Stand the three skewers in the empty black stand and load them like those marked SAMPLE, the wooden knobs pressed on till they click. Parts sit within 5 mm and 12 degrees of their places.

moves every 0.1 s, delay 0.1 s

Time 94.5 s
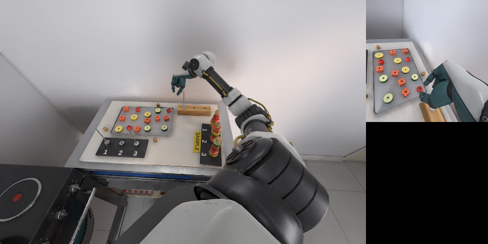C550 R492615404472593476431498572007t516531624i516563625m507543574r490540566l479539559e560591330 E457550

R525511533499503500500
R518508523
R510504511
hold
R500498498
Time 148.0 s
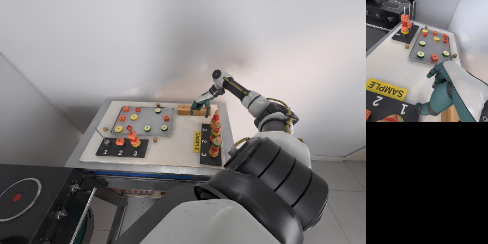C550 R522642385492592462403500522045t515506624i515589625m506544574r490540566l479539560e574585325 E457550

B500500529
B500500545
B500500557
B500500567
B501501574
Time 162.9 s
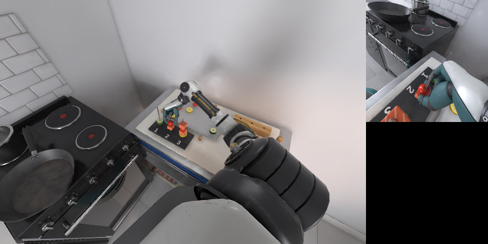C550 R481644373491592462402499522015t516524625i515564626m507544566r490542559l478540553e552607321 E457550

hold
R500498499
hold
R500497499t500504499i500496499
R500496499t499500500i500499500
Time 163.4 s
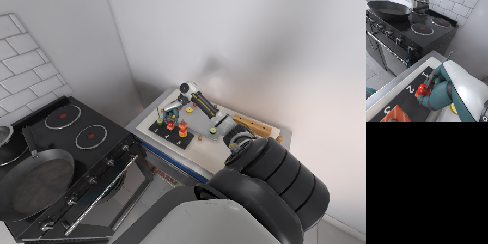C550 R481644373491592462402499522015t516524625i515564626m507544566r490542559l478540553e551608320 E457550

R500495499t500498500i500502500
R500495499t500496500i500504500
R503491502t500490500i500514499m500500502r500500502l500500502
R509484507500499500500t500480499i500524499r500498503l500499504
R520481513499498500500t500486500i500519500m500500506r500498504
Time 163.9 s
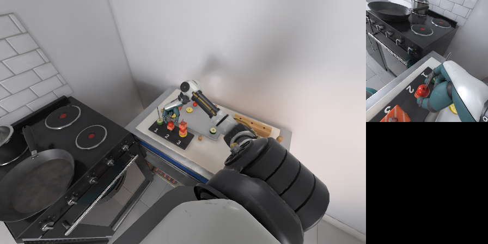C550 R482642373491592462402499522028t515516625i515574626m507544567r490542560l478540554e552607321 E457550

R533483517498496500500t500493500i500510500m500500506r500498503l501499503
R545492514497495500500r500500502
R555501507497495500500r500500502l501500502
R559509499497496500500r500500502
R561513495497496500500r500500502l500500501
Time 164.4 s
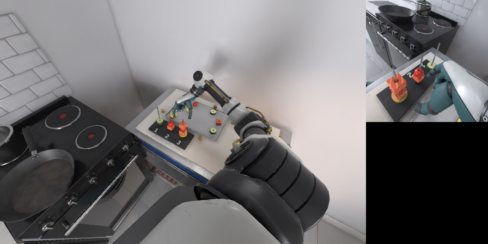C550 R501639379494591458401500515046t515505625i515588626m507544574r490540564l479539559e561597326 E457550

R560515493497495500500
R560516493497495500500
R559516492497495500500
R559516493497496500500
R552514493498496500500
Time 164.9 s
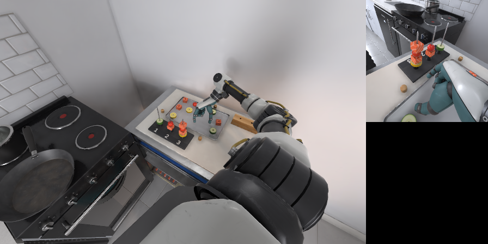C550 R528646376496589454400500508046t516505625i515588626m507544574r490540566l479539559e574587324 E457550

R541511494498497500500
R526507495499497499500
R512502497
hold
R499498498
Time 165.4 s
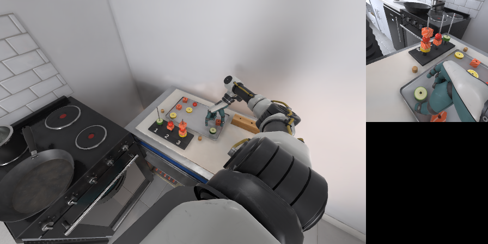C550 R543651374498588452400500504046t516505625i515588626m507544574r490540566l479539559e575585324 E457550

R499498498
hold
R499499498t499503500i500496500
R499505496
R499512493t500503500
R499518492t500503500i500496500
R498519493t500503500i500496500
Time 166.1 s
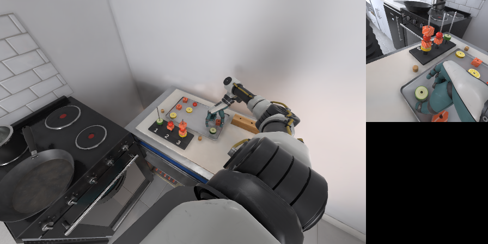C550 R543653373498588452400500504042t515507625i515585626m507544574r490540566l479539559e575586324 E457550

R498517496t500503500i500496500
R498513498t500503500i500496500
R499507499500500500500t500503500i500495500
Rt500503500i500495500
Rt500504500i500494500
